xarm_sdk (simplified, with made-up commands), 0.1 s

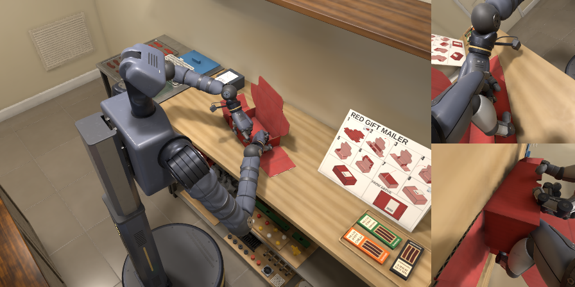R 592 -42 831, 84 -14 -52, 18 98 3, 0, tips 19 37 107, 19 50 108, 6 46 62, -10 43 56, -22 42 51. L 489 51 854, 1 0 -100, 2 100 0, 29, tips 16 -17 107, 16 -78 107, 6 -43 75, -10 -40 66, -22 -39 60. Base. Camera -238 -865 1975, 38 60 -70, 82 -58 -5
right.set_servo_cartesian([592.2, -41.7, 830.8, 177.2, 58.7, 167.0])
right.set_gripper_position(0)
right.move_thumb(18.7, 36.9, 107.1)
right.move_index(19.2, 50.2, 108.3)
right.move_middle(6.4, 45.8, 61.6)
right.move_ring(-10.0, 43.1, 55.8)
right.move_little(-21.7, 41.6, 50.7)
left.set_servo_cartesian([488.6, 50.7, 853.7, -179.8, 0.3, 179.1])
left.set_gripper_position(255)
left.move_thumb(16.4, -16.7, 106.6)
left.move_index(15.9, -77.5, 107.5)
left.move_middle(6.3, -43.5, 74.9)
left.move_ring(-9.9, -40.5, 65.8)
left.move_little(-21.5, -39.2, 59.6)
base.move(0.0, 0.0, 0.0)

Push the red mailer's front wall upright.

right.set_servo_cartesian([588.9, -19.4, 826.9, 176.7, 59.6, 169.0])
right.move_thumb(21.4, 59.8, 89.1)
right.move_index(24.2, 30.8, 91.6)
right.move_middle(6.5, 45.5, 63.2)
right.move_ring(-10.1, 43.3, 55.6)
right.move_little(-21.3, 41.7, 50.7)
left.set_servo_cartesian([484.9, 67.7, 853.1, -179.9, 0.1, 181.6])
left.set_gripper_position(264)
left.move_thumb(15.6, -16.4, 106.1)
left.move_index(14.0, -79.2, 107.5)
left.move_middle(6.3, -43.7, 75.2)
left.move_ring(-9.9, -40.3, 65.0)
left.move_little(-21.1, -39.2, 59.0)
base.move(2.9, 0.0, -1.7)
